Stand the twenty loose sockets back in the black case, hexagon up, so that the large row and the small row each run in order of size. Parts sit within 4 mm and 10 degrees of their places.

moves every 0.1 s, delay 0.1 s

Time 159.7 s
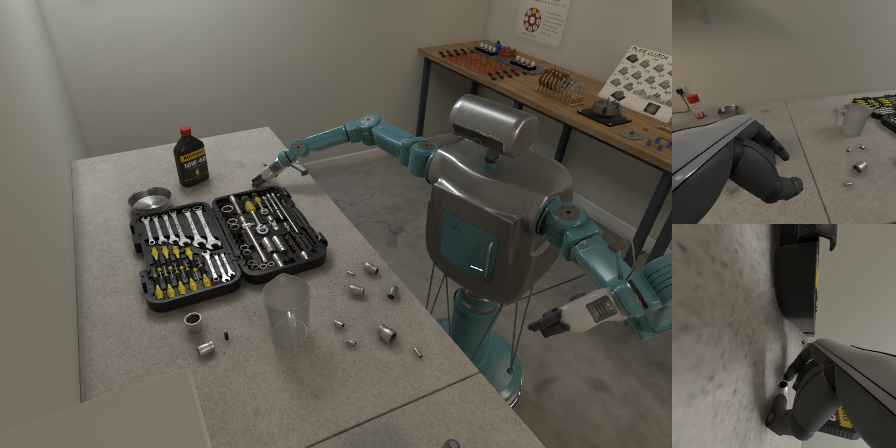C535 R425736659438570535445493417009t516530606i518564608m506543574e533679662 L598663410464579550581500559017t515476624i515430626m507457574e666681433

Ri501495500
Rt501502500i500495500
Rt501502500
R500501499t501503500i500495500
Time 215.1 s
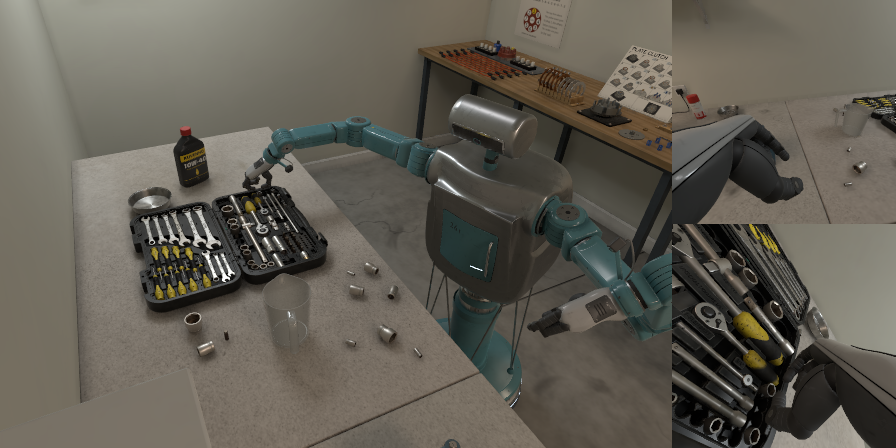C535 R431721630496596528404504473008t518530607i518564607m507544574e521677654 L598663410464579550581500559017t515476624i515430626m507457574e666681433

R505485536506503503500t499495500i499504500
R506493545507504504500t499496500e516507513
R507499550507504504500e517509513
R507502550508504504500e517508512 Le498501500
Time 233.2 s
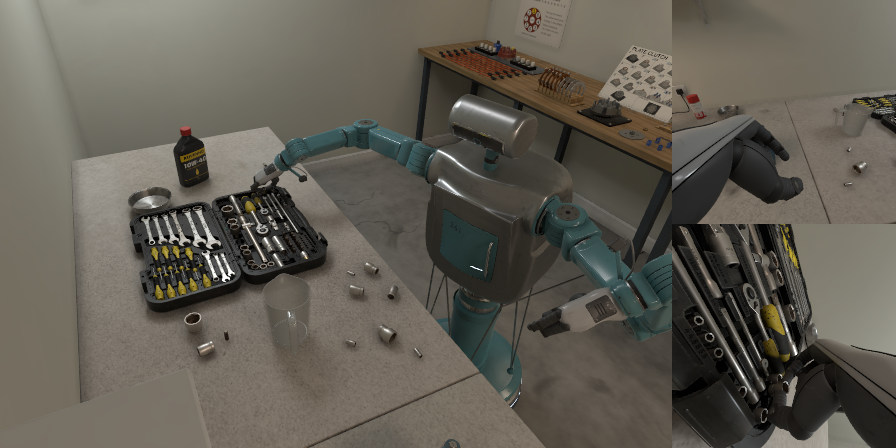C535 R434725630475587543410497456004t518533607i518559608m507545564e528682659 L598663410464579550581500559017t515476624i515430626m507457574e666681433

R500501500498500499500
R499501500496500498500
R500501501491500496500
R499501502487500494500
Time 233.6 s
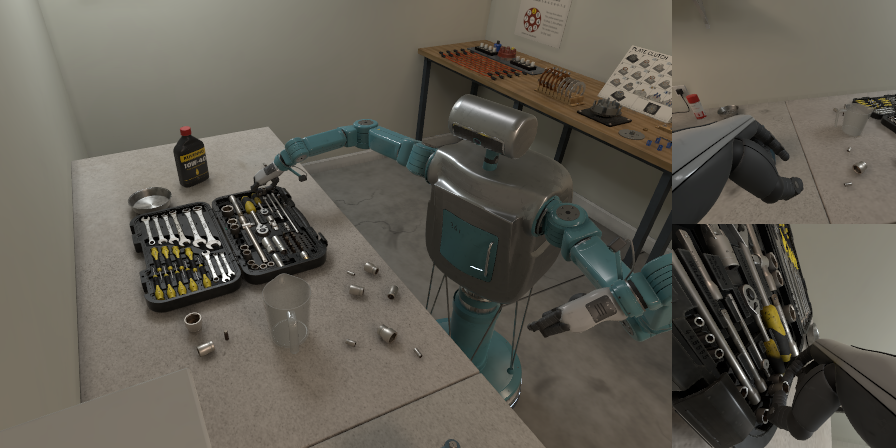C535 R434726630477589540410497456004t518533607i518559608m507545564e528682659 L598663410464579550581500559017t515476624i515430626m507457574e666681433

R499501503487500494500
R498500502490500496500
R499500502494500497500
R499500502496500498500
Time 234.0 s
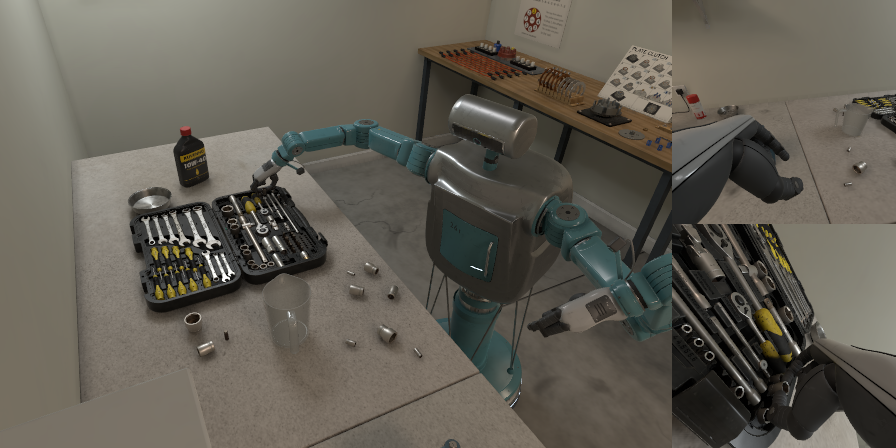C535 R434726630485596525410497456004t518533607i518559608m507545564e528682659 L598663410464579550581500559017t515476624i515430626m507457574e666681433

hold
hold
hold
Rt499501499i500498499
Rt501500500i500499500
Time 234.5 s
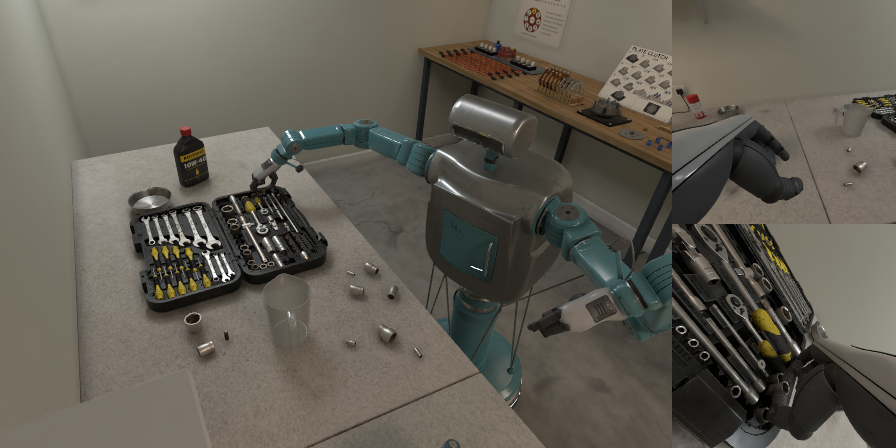C535 R434726630486596522410497456004t518533607i518559608m507545564e528682659 L598663410464579550581500559017t515476624i515430626m507457574e666681433

Rt500499500i500501500
Rt500498500i500502500
Rt500497500i500502499
Ri500502499
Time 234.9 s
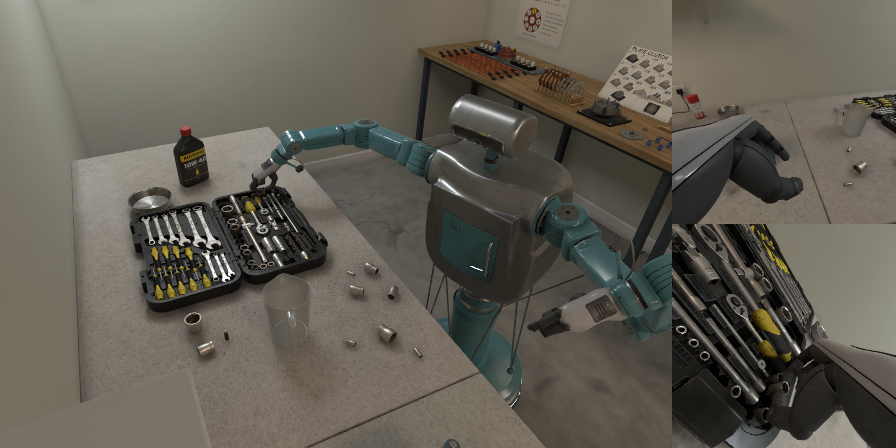C535 R434726630486596522410497456007t518531607i518561609m507545564e528682659 L598663410464579550581500559017t515476624i515430626m507457574e666681433

Rm500500501
Rt500501500i500502500m500499505
Rm500499507
Rm500499507
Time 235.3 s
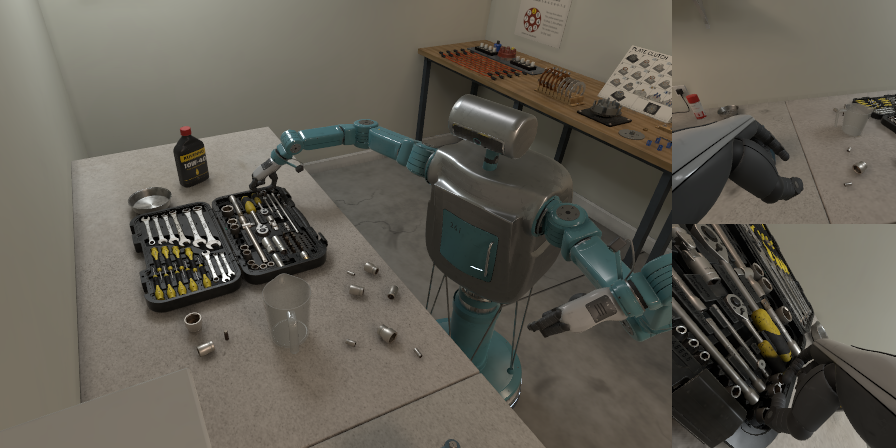C535 R434726630486596522410497456009t518530607i518563608m507544567e528682659 L598663410464579550581500559017t515476624i515430626m507457574e666681433

Rm499500505
Rt499500500
Rm500500502
R500499499
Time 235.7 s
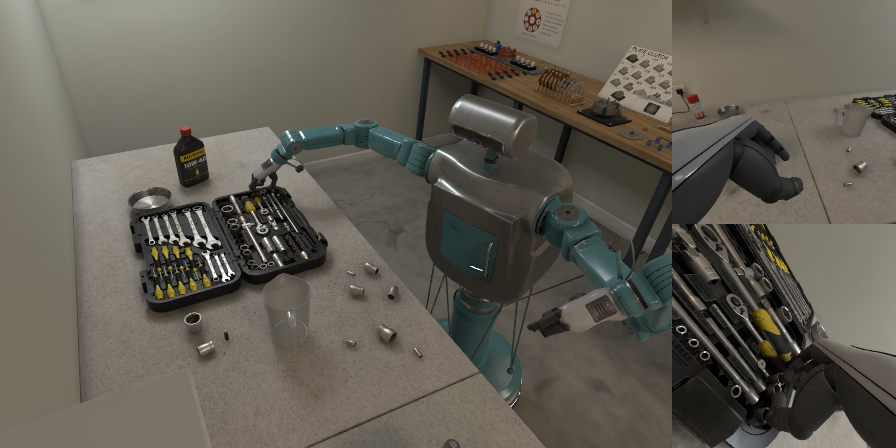C535 R434726630486596522410497456008t518530607i518564608m506544573e528682659 L598663410464579550581500559017t515476624i515430626m507457574e666681433

R501491497m500500501
R503481493
R507477484500498501500
R510478473500497501500t500497500i499502500
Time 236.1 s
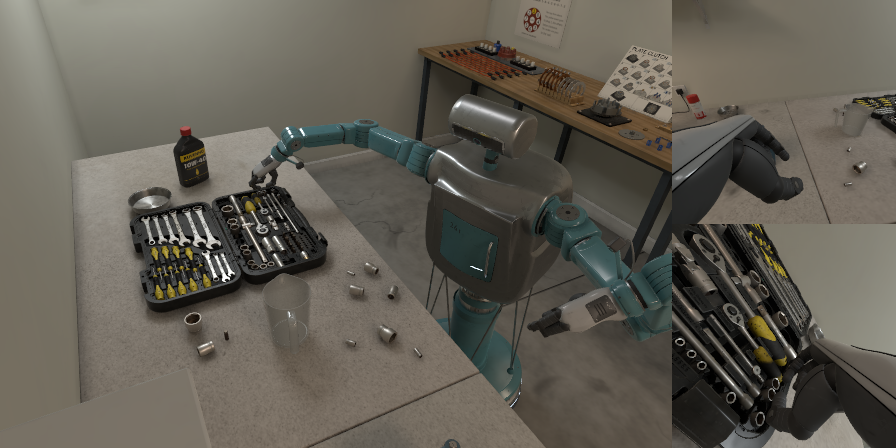C535 R436720627485596522410496456008t517530607i518564608m506543574e528681659 L598663410464579550581500559017t515476624i515430626m507457574e666681433

R515484461501497502500t500496500i499504500e497500497
R518491453501496502500e496501497
R520496449500495503500
R521499449500495503500
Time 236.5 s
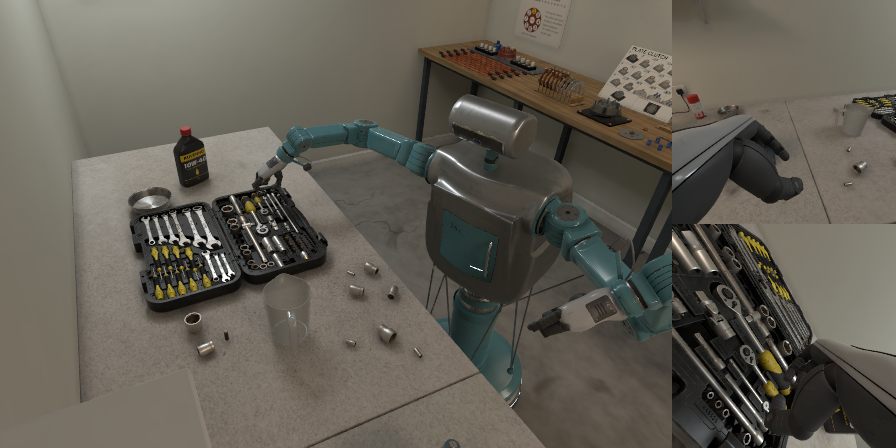C535 R443715609480596522413493451014t517527607i517567608m506543574e527681658 L598663410464579550581500559017t515476624i515430626m507457574e666682433

R522500449500494502500
R522501449501494502500
R523500449501493502500
R524500450501493502500
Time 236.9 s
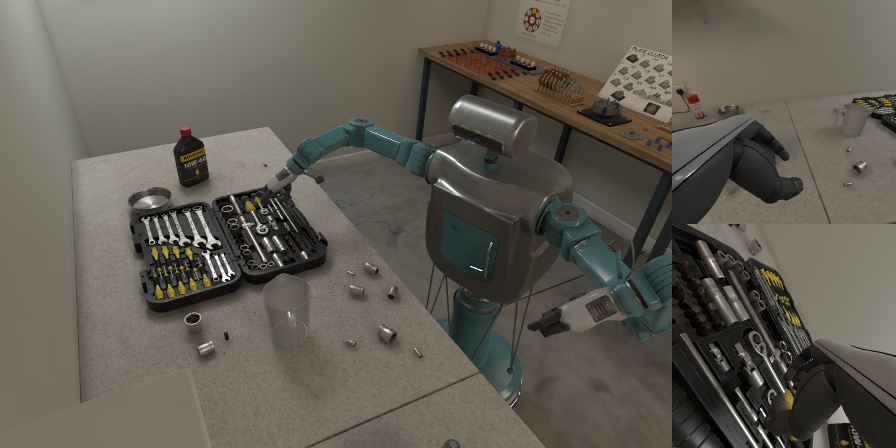C535 R452715587475594521418491443014t518527607i517568608m506543574e521678653 L598663410464579550581500559017t515476624i515430626m507457574e666682433

R525500451502492502500
R526500452502491503500
R527500452502491503500e479488476
R528500452503490502500e478485472
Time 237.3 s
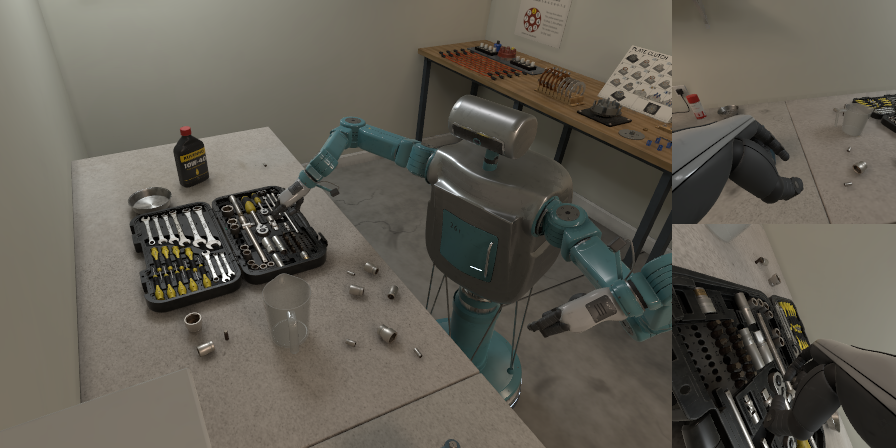C535 R463715567468593520426489433014t518527607i517568608m506543574e513674645 L598663410464579550581500559017t515476624i515430626m507457574e666681433

R529499452503490502500e478484469
R529500453504490502500e478484463
R529500453504490502500e479484459 Le502499500
R529500453504490503500e481486456
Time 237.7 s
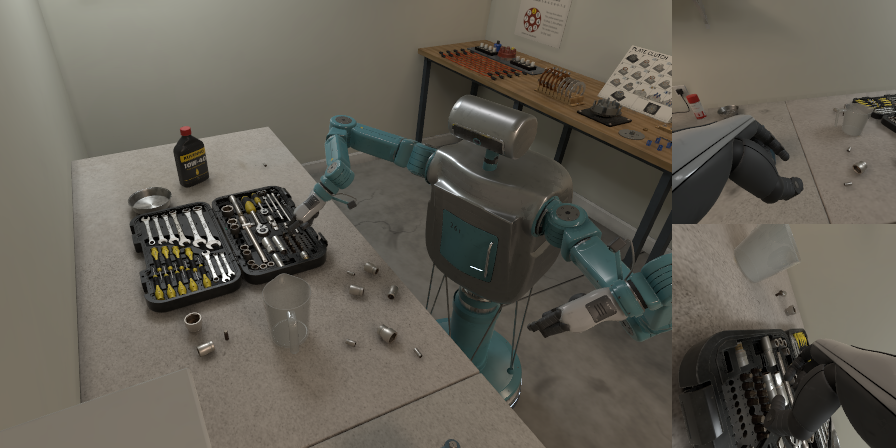C535 R475715547462590520437491423014t518527607i517568608m506543574e504667629 L598663410464579550581500559017t515476624i515430626m507457574e666681433

R529500453504491503500e484485449
R528500452504492503500e487485445
R526500451503492503500
R525502451503493502500
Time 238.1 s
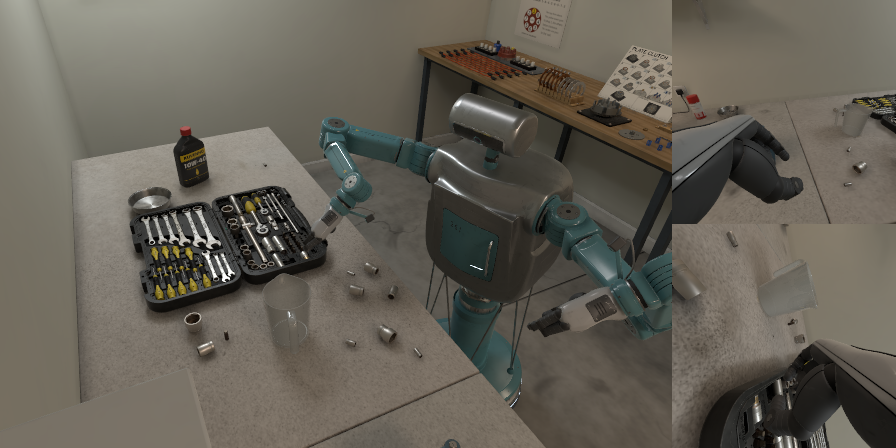C535 R487715527456587520448493415014t518527607i517568608m506543574e499661607 L598663410464579550581500559017t515476624i515430626m507457574e667681433

R523502450503495502500
R523501449503495503500e504493440
R521501448502496503500e508494443
R519501448501497502500e512497446
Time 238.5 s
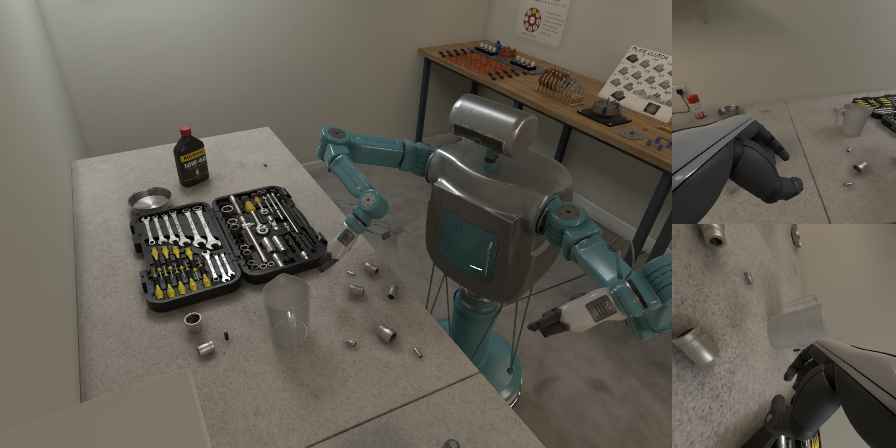C535 R497716506451585521454495412014t518527607i517568608m506543574e500659582 L598663410464579550581500559017t515476624i515430626m507457574e666681433

R518502448500498502500e516501447
R517503448500499502500e520504447
R515503447500499502500e523505450
R514503447500499502500
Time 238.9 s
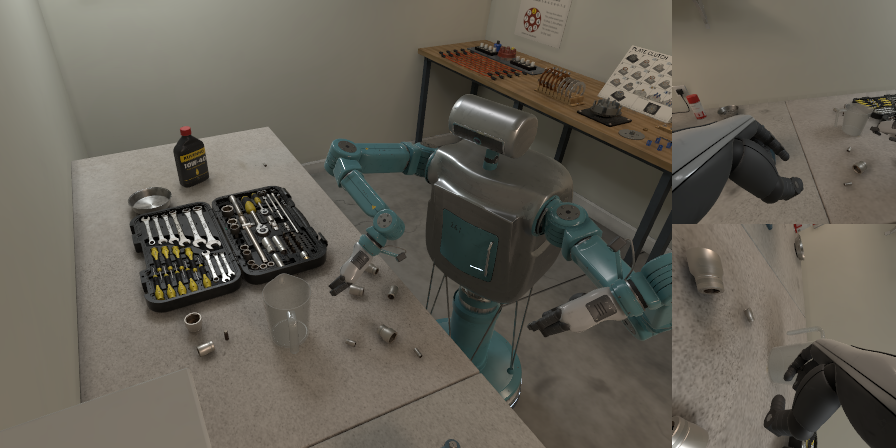C535 R504717484449583521455495411014t518527607i517568608m506544574e509660560 L598663410464579550581500559017t515476624i515430626m507457574e667681433

R513503450499500502500
R512504454
R510503461499499501500
R508502469499499502500
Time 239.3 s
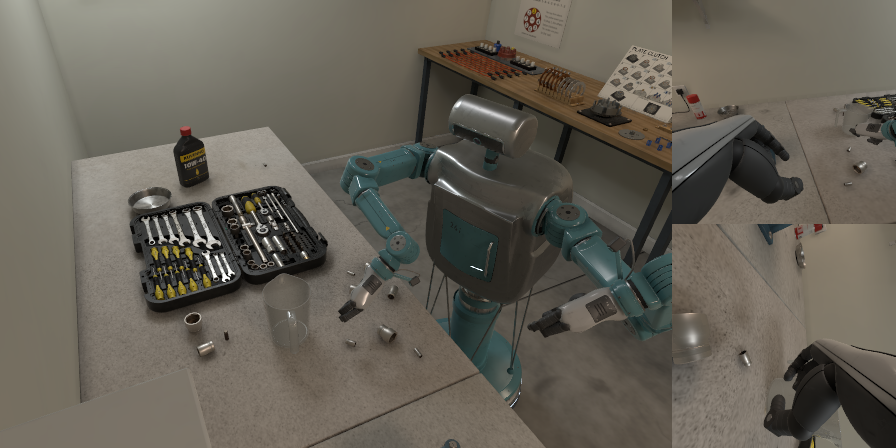C535 R509718465448582521455494411014t518527607i517568608m506544574e520665544 L598663410464579550581500559017t515476624i515430626m507457574e666681433

R505502477e515514484
R504502484499499501500e510516488
R502502491e504511495
hold
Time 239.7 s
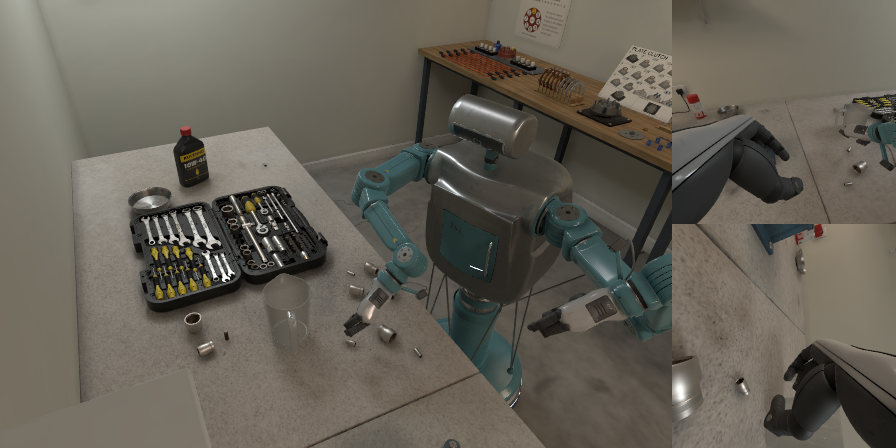C535 R511719457446582520456493411014t518527607i517568608m506544574e526670538 L598663410464579550581500559017t515476624i515430626m507457574e666681433

hold
hold
R500508500e499509500
R501517501e499519499
